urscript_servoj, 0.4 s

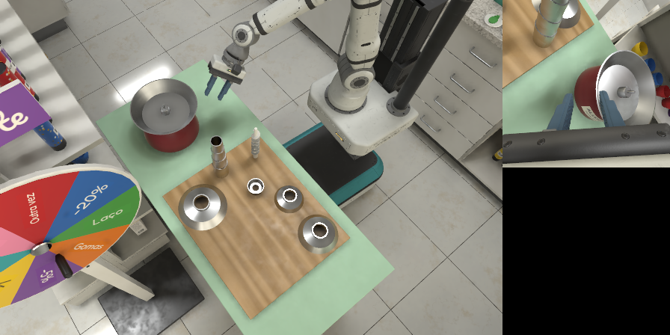R joints 27 4 122 46 29 54, 544 -161 226, 62 7 -78, 71 -48 52, 38. Torso joints 437. Base. Camera 863 546 1274, -24 -36 -90, -83 55 0
servoj([0.4738, 0.0655, 2.1230, 0.8060, 0.5008, 0.9424])
rq_move(168)
set_torso([0.437])
set_base([0.000, 0.000, 0.0000])

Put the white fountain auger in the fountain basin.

servoj([0.3868, -0.0272, 2.1987, 0.8313, 0.5333, 1.2988])
rq_move(159)
set_base([0.000, 0.000, -0.0007])
